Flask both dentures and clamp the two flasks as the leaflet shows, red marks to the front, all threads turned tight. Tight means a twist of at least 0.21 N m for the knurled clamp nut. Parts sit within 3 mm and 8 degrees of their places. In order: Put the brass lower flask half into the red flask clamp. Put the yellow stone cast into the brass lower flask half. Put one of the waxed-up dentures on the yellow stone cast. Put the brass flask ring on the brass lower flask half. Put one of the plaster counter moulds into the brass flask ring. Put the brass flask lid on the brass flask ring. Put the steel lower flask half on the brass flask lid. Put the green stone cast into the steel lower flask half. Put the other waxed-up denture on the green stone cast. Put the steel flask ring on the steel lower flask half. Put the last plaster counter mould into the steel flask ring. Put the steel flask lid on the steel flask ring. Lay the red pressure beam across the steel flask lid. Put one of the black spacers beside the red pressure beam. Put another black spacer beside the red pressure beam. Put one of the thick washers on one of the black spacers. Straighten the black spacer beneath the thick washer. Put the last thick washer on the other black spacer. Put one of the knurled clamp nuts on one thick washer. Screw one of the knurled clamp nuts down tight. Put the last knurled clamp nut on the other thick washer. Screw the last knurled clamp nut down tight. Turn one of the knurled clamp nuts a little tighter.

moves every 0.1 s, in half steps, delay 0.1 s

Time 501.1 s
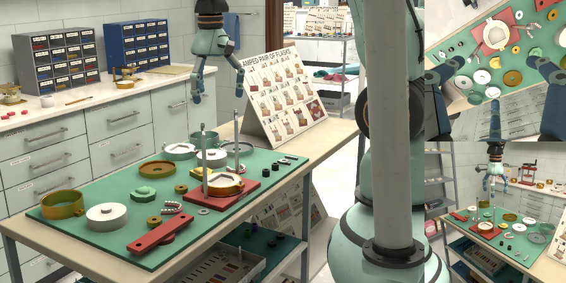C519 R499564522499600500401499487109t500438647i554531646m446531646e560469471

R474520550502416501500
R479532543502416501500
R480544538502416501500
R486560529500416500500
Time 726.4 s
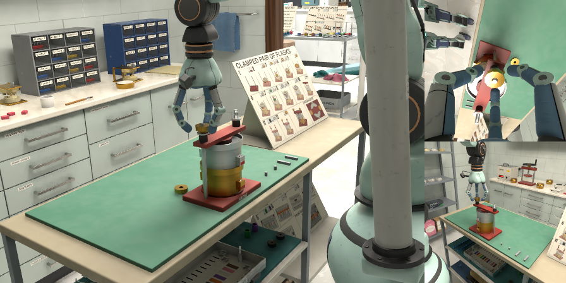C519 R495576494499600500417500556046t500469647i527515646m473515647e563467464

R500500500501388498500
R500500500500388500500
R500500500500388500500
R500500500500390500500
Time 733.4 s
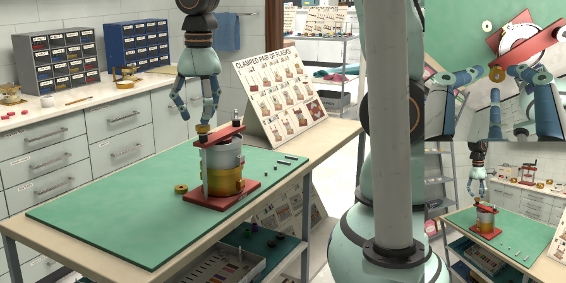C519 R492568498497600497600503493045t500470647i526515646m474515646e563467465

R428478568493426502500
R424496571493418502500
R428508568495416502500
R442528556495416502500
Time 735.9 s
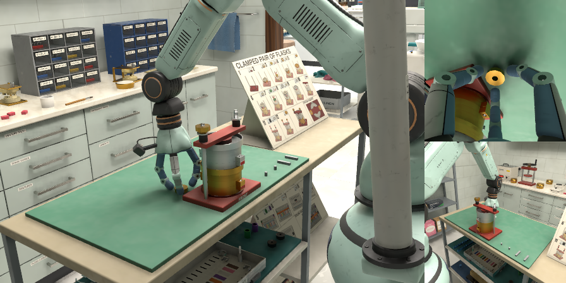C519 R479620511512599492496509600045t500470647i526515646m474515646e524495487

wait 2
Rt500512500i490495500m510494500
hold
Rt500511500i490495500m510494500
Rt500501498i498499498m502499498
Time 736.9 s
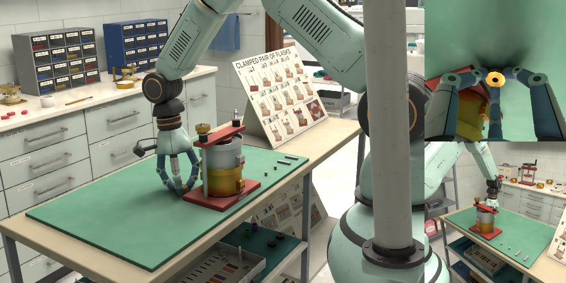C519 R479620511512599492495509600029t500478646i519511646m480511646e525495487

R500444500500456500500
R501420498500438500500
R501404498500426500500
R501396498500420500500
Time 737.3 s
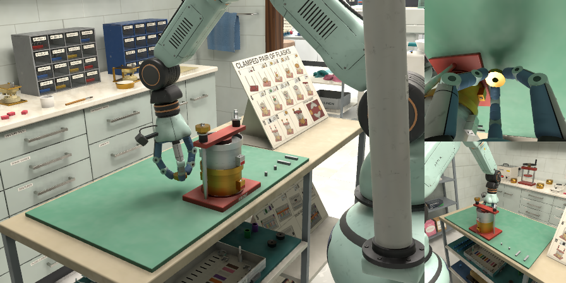C519 R479606511513599497459509591028t500478646i519511646m481511646e531487482

R501394498500416500500
R501394498500414500500
R502400501500416500500
R506406502501416498500
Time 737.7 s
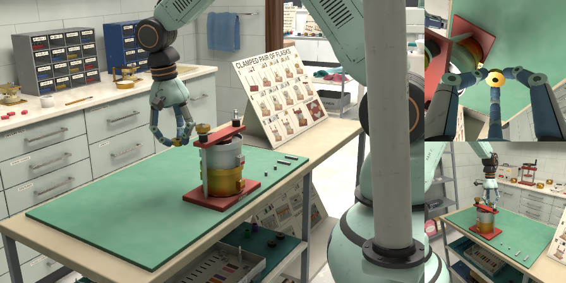C519 R479584511512599505413508550028t500478646i519511646m481511646e542478475

R516420503501416498500
R523438506500416500500
R533454509498416499500
R542466513501416498500
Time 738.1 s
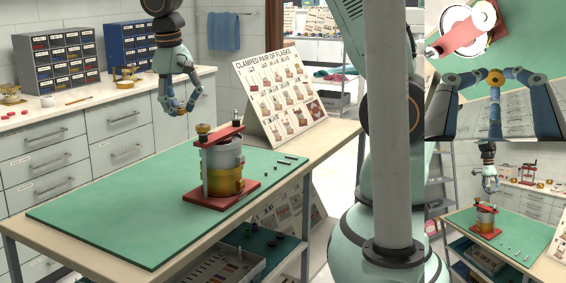C519 R483568512506599511401507489028t500478646i519511646m481511646e553471470

R549478513501416498500
R552488514501416498500
R556496515500416500500
R559500519500416500500
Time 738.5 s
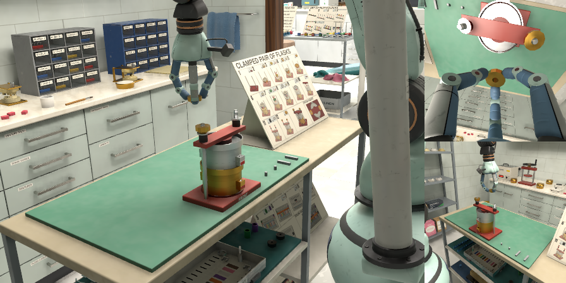C519 R493564515499599513427508433028t500478646i519511646m481511646e564467466

R561502519501416498500
R562504517501416498500
R562504517501416498500
R557504518501422498500
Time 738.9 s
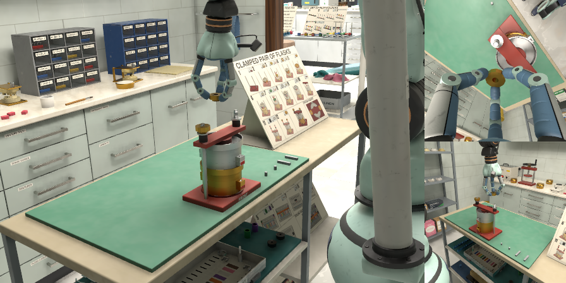C519 R506565519491599509480507402028t500478646i519511646m481511646e572465461

R544512513500438500500
R525524509502462501500
R511524504503482499500
R504512501501494498500
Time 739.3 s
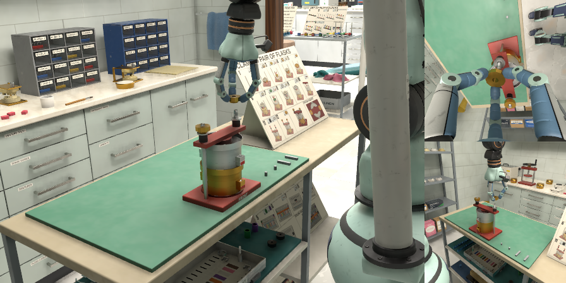C519 R514568521488599506518508402028t500478646i519511646m481511646e573465461

hold
hold
hold
R500500500500492500500
R500502500500486500500
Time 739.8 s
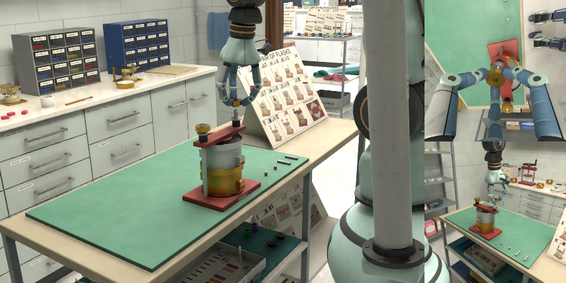C519 R515569521489599506521508402028t500478646i519511646m481511646e573465461

R503502499500484500500
R503502499500482500500
R501500498500482500500i489493495m510492495
R500500500500482500500
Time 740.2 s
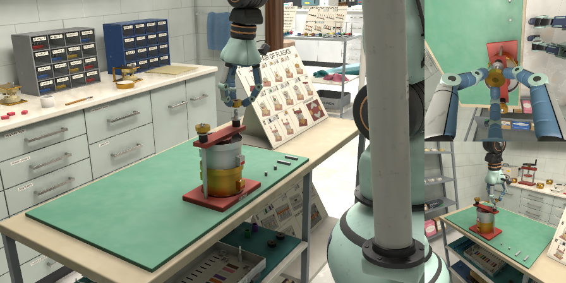C519 R515570521488599504533508406028t500478646i519511646m481511646e573465461

R502502501500484500500
R502502501500484500500
R500504500500490500500
R500508500
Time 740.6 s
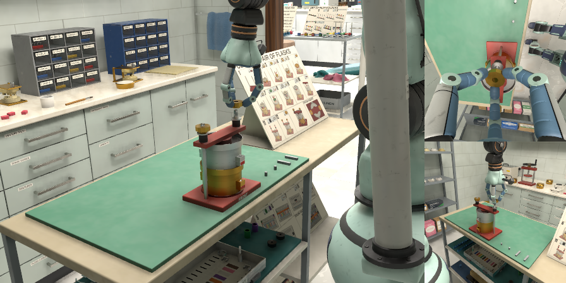C519 R515570521488599503544508411028t500478646i519511646m480510646e573465462

R500510500
R500510500
R500510500
R500510500
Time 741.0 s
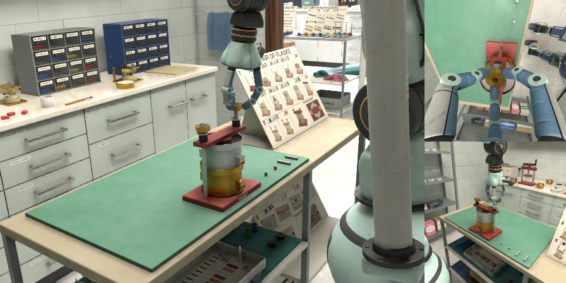C519 R515572521488599503544508411028t500478646i519511646m480510646e572466463

R500510500i490493495m511494495
R500510500
R502510501
R502510501
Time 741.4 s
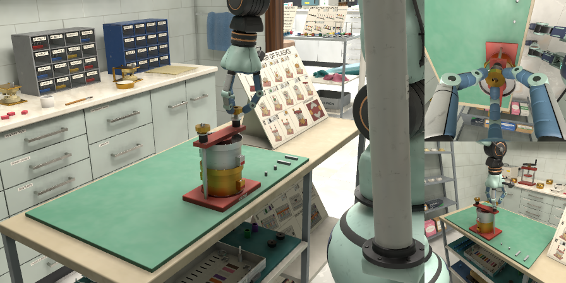C519 R515574521488599503544508411028t500478646i519511646m480511646e571466464

hold
R500500500
hold
R502500501
hold
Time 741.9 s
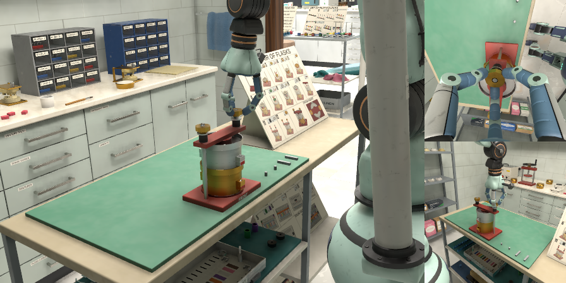C519 R515575521488599503544508411028t500478646i519510645m480511646e571466464

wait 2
R502500501501500498500t500508497i491494496
R500502500498498489500t500504499i496497498m505497498
R497502501495496479500t500499500i501500500m500501500
R499502502496502482500t500498500i502501500m498501500
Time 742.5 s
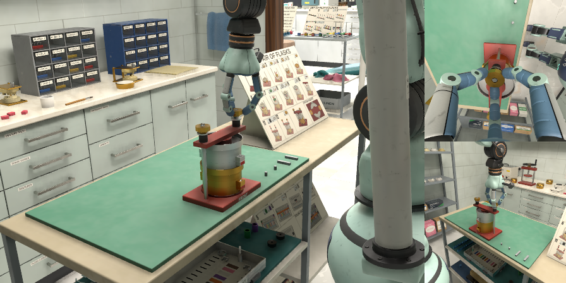C519 R515575521495600501546503411030t500477646i519511646m479511646e568467466

R499502502498508489500t500496500i504502500m496502500
R500502500499506496500t500493500i506503500m495503500
Ri505503501m495504500
Ri504503501m497503501
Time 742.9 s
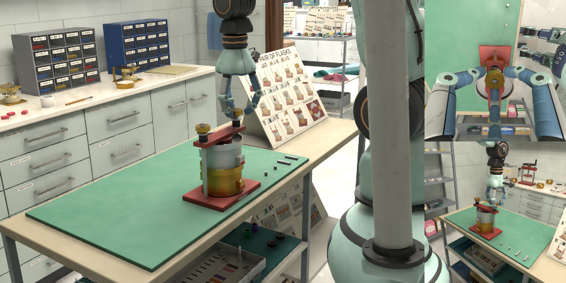C519 R515575521500600500543500410042t500471646i524513646m474514646e567467468

hold
Rt500505500i496498500m504498500
Rt500511500i490495500m510494500
R500500500500502500500t500511500m511494500
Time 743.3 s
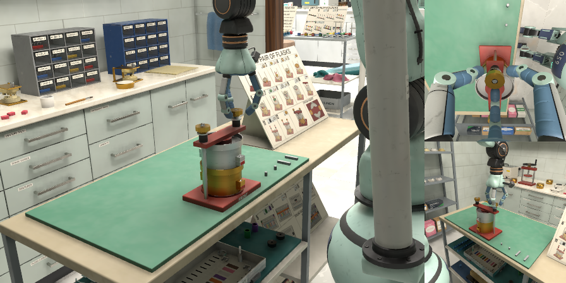C519 R515575521500600500543500410037t500474646i522513646m476514647e567467468

R500500500500504500500t500503499i495497498m506497498
R500500500500514500500t500507496i490494495m511493494
R500500500500554500500t500511494i485491492m516490491
R500500500500594500500t500509496i489494495m512492494
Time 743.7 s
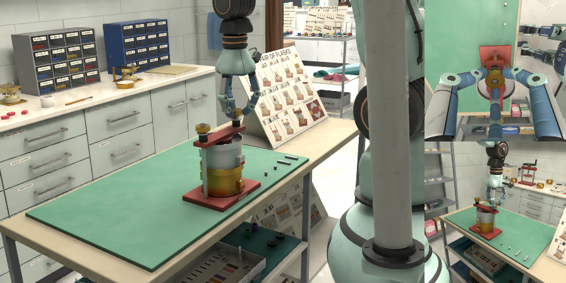C519 R515576521500600500525500403028t500478646i518510646m480512646e567467468

R502498501500612500500t500509496i488494494m512491493
R502498501500616500500t500510496i486494493m514490493
R500498500500618500500t500512495i484492492m516489491
R499498502499618502500m517488491
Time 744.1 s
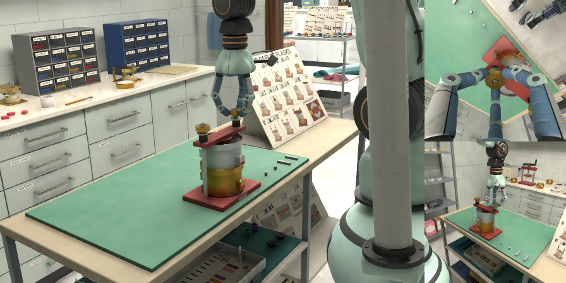C519 R515576520500600500443500418028t500479645i518510646m480512646e567467468

R501498503499618502500
R501498503500616500500i483492491
R501498503500618500500
R501498503500620500500
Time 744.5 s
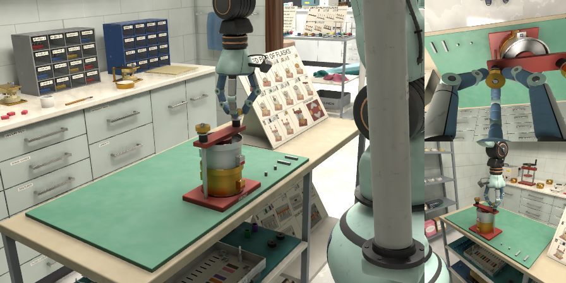C519 R515576520500600500400500491027t500479645i519510646m481512646e567467468

R501498503500618500500
R501498503500616500500m515487491
R503498503500618500500
R503498503500618500500
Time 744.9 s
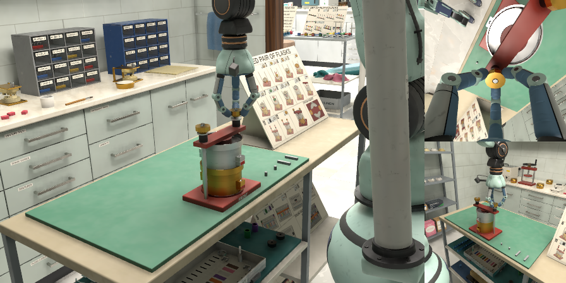C519 R515576520500600500430500571027t500479645i519510646m481512646e566467468

R504498501500618500500
R504498501499618502500
R504498501500618500500
R504498501500618500500
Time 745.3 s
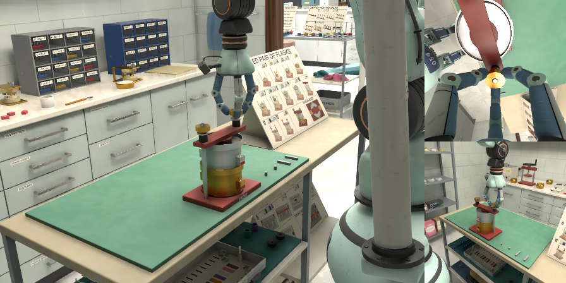C519 R515576521500600500510500600028t500478646i519509646m482511646e566467468

R504500501500620500500
R504498499500618500500
R503498499500618500500t500514494i482494491m514488491
R503500499500618500500
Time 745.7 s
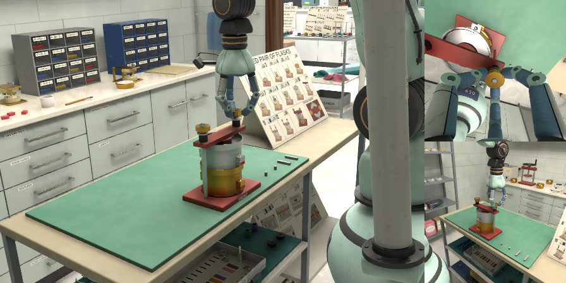C519 R515576521500600500583500556027t500478646i519509645m481511646e566467468

R503498499500620500500
R503498499500618500500
R503498499500618500500
R503498499500610500500i484493492m516489491
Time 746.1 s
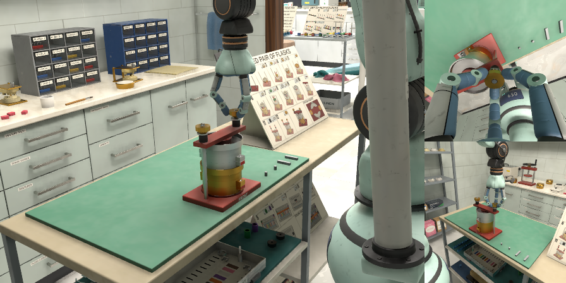C519 R515576521500600500596500471027t500478646i517510645m480510646e567467468

R501498498500568500500
hold
R500498500500504500500t500511495i488494494m514491493
Rt500509496i491496496m511492495
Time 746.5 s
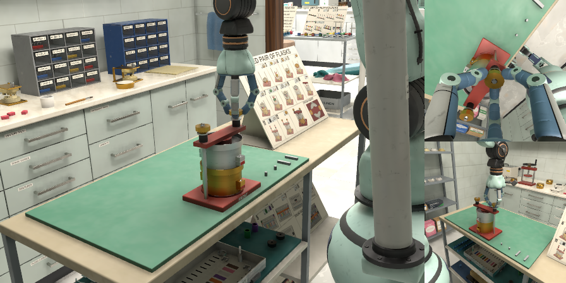C519 R515576521500600500583500444028t500478646i517510645m479510646e567467468

Rt500507497i493497497m508494496
R500498500500498500500t500502499i497499499m503498499
R500498500500488500500t500499500i501500500m499500500
R500498500500450500500t500497500i502501500m498501500
R500500500500412500500t500495500i504502500m496502500
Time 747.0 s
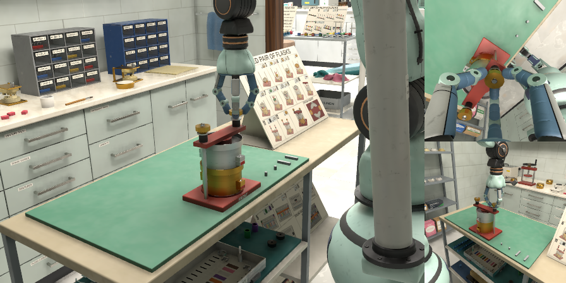C519 R515576521500600500591500458032t500476646i519511646m477510647e567467468

R500500500501394498500t500493500i507504500m495504500
R498500499501388498500i507504500m496504500
R498500499500386500500t500498501m498503500
R500500500500388500500i502501501
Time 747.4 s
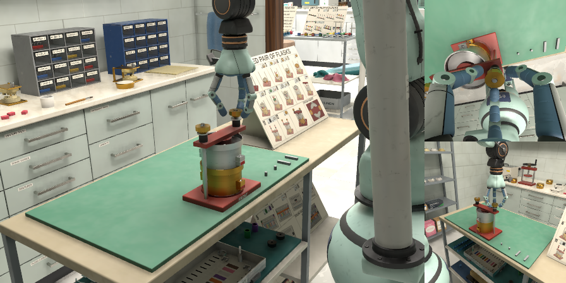C519 R515576521500600500593500538045t500469646i526515646m473515647e566467468

R502500501500390500500
R500500500500388500500
R500500500500388500500
R500500500500388500500
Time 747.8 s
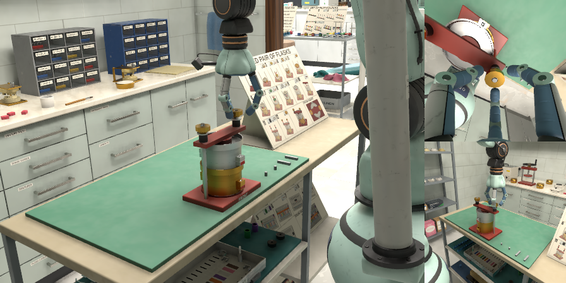C519 R515576521500600500535500594045t500470647i526515647m473515647e567467468

R500500500500388500500
R500500500500388500500
R500500500501390498500
R500500500501388498500
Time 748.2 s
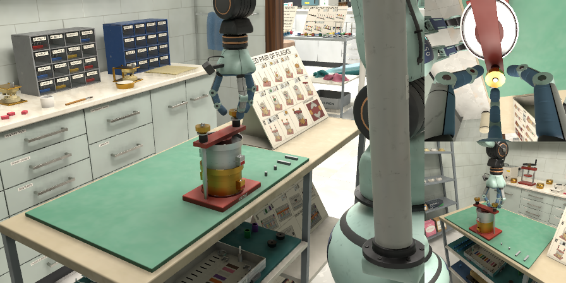C519 R515576521500600500454500589045t500470647i526515647m473515647e566467468

R500500500500386500500
R500500500500388500500
R500500500500388500500
R500500500500388500500
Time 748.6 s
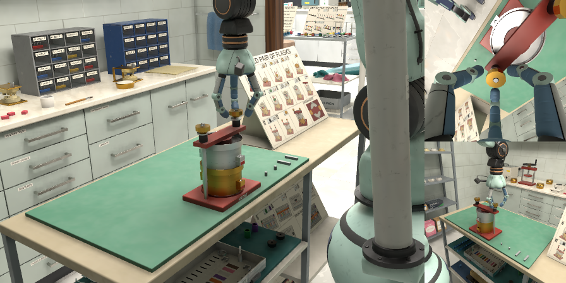C519 R515576521500600500403500524045t500470647i526515647m473515647e566467468

R500500500500390500500
R500500500501390498500
R500500500501388498500
R500500500500388500500
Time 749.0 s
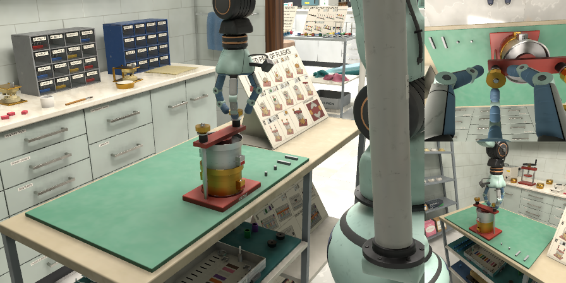C519 R515576521500600500417500444045t500470647i526515647m473515647e566467468

R500500500500388500500
R500500500500388500500
R500500500500388500500
R500500500502388501500
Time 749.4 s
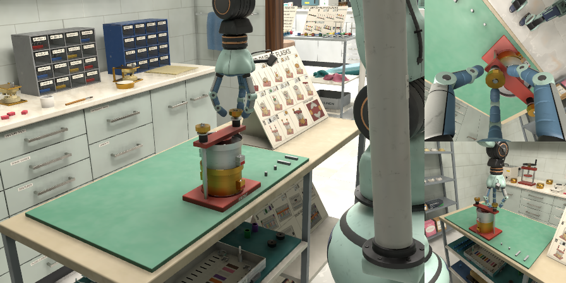C519 R515576521500600500486500401045t500470647i526515647m473515647e566467468

R500500500502388501500
R500500500500396500500
R500500500500436500500
R500500500500478500500
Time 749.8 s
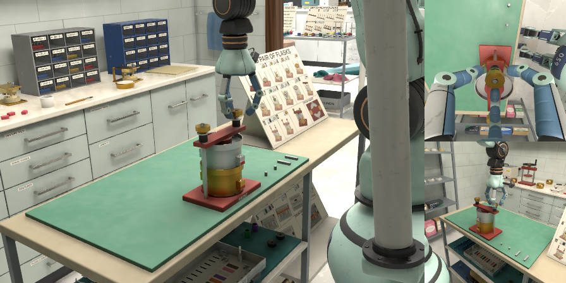C519 R515576521500600500552500415045t500470647i526515647m473515647e566467468

R500500500500496500500
hold
hold
Rt500507500i495497500m505497500
R500500500500502500500t500512500i490494500m510494500
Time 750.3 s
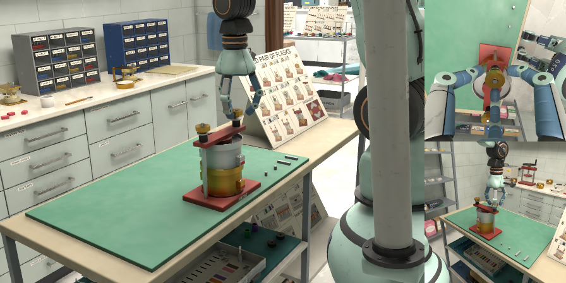C519 R515576521500600500554500416043t500471647i526515647m474515647e566467468

R500500500500504500500t500506500i493496500m508496500
R500500500500514500500t500505498i493496498m506497498
R500500500500552500500t500510495i489493494m512493494
R500500500500590500500t500516493i482490490m518489490
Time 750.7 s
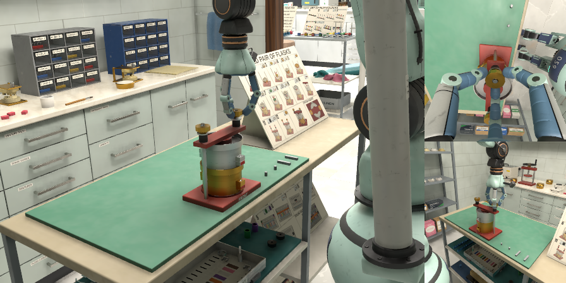C519 R515576521500600500538500407029t500478646i519511646m480512646e566467468

R500500500500608500500t500515493m517488490
R500500500500610500500
R500498500500612500500
R500498500500612500500t500513494i482491491
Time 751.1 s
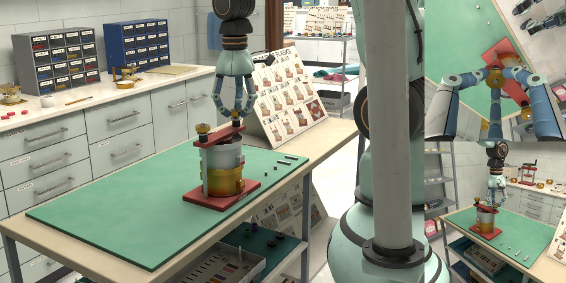C519 R515576521500600500458500409027t500479646i519510646m481512646e566467468

R500498500499612502500m516487491
R499498502499612502500
R499498502500610500500
R499498502500612500500
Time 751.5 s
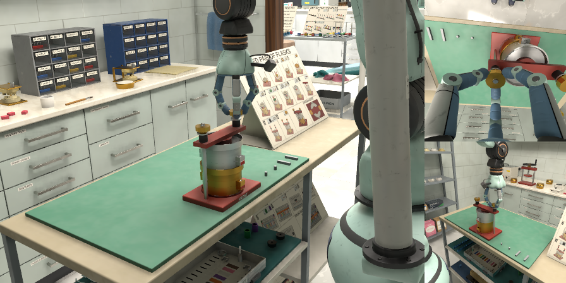C519 R515576521500600500405500470027t500479646i519510646m481512646e566467468

R499498502500612500500
R499498502499612502500
R501500503499612502500i481492490m514487491
R501498503500612500500
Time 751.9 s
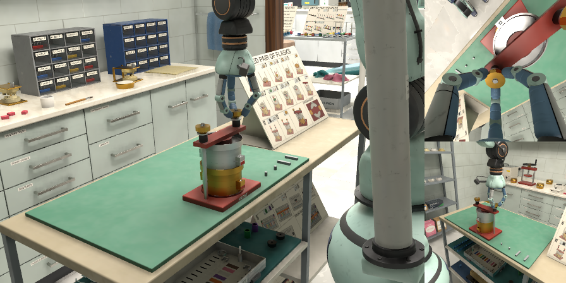C519 R515576520500600500414500551027t500479646i519510646m481512646e566467468

R501498503500610500500
R501500503500610500500
R501498503500612500500
R501498503500612500500
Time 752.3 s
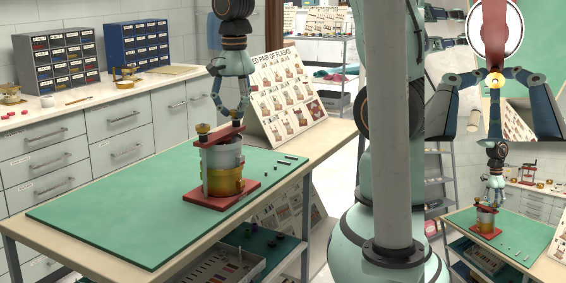C519 R515576521500600500480500598027t500478646i519510646m481511646e566467468

R502498501500612500500
R502498501500612500500i482493491m515487491
R502498501500610500500
R502498501502612501500
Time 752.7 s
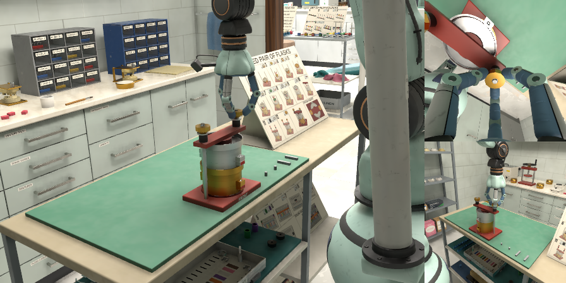C519 R515576521500600499559500581027t500478646i518510646m480510646e566467468

R502498501502612501500
R502498501500612500500
R502498501500612500500
R503498499500612500500i484492492
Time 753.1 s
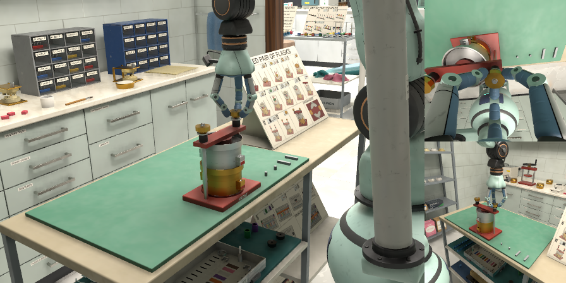C519 R515576521500600500599500511027t500478646i518511646m480510646e566467468

R501498498500612500500
R500498500500604500500
R500498500500564500500
R500498500500524500500
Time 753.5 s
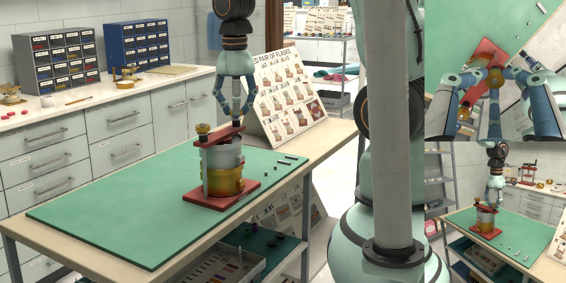C519 R515576521500600500583500445027t500478646i518511646m479510646e566467468

Rt500512495i487493494m514490493
Rt500510496i490494495m511491494
hold
Rm511491494
Ri490494495
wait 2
R498498499500498500500t500505498i495497498m506495497
R498498499500488500500t500499500i499500500m501500500
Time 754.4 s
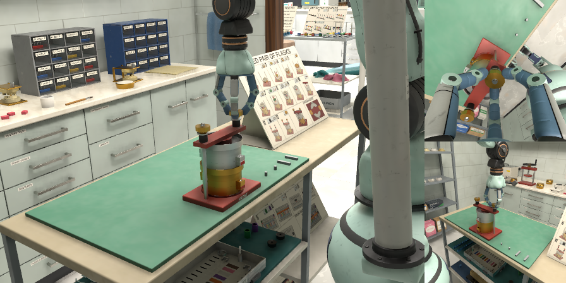C519 R515576521500600500582500443028t500478646i518511646m479510646e566467468

R500498500500452500500t500498500i502501500m498501500
R500498500500412500500t500496500i503501500m496502500
R500500500500392500500t500493500i507503500m494504500
R500500500500388500500t500493500i507503500m495505500
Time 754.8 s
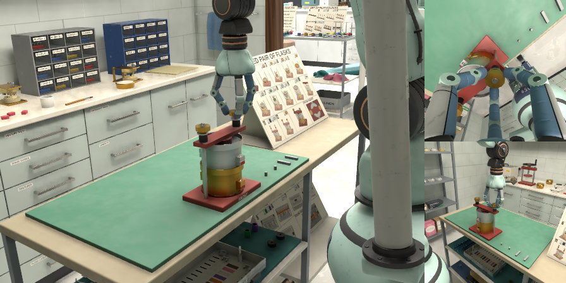C519 R515576521500600500599500486035t500475646i521512646m476512646e566467468

R500500500500388500500t500496500m498503500
R500500500500390500500i502501500
R500500500500388500500
R500500500500388500500
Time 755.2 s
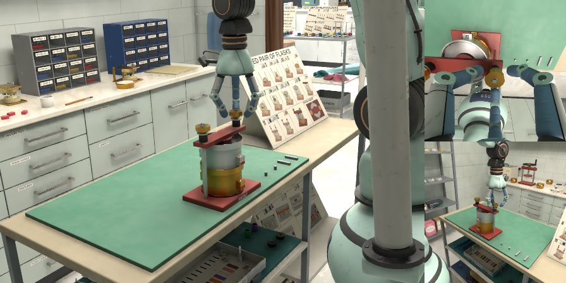C519 R515576521500600500577500564046t500469646i526515646m473515647e566467468

R500500500500388500500
R500500500500388500500
R500500500500388500500
R500500500500388500500
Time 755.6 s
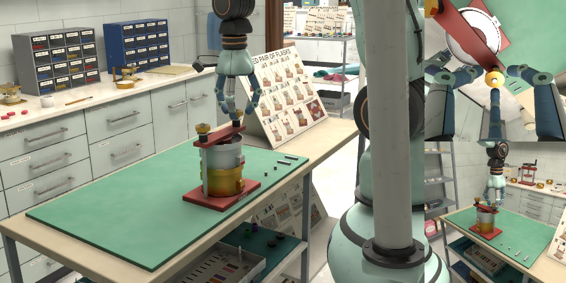C519 R515576521500600500503500600046t500469646i526515646m473515647e566467468

R500500500500390500500
R500500500500390500500
R500500500500388500500
R500500500500388500500
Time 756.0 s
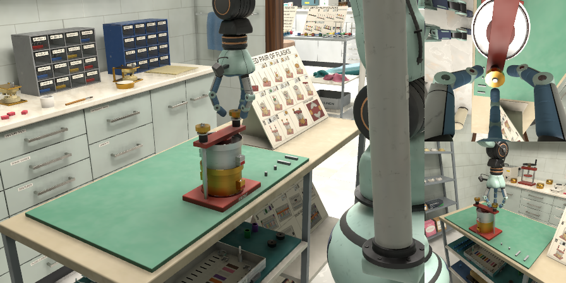C519 R515576521500600500429500570046t500469646i526515646m473515647e566467468

R500500500500388500500
R500500500501388498500
R500500500503388499500
R500500500500388500500
